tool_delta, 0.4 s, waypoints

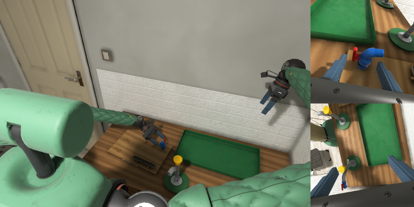R 517 607 782, -36 93 -6, 37 20 91, 110. L 13 1025 954, 74 53 -42, -49 0 -87, 66. Camera 1854, -1 59 80, 100 2 0

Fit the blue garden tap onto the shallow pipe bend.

R500501500 L501500532500500500460
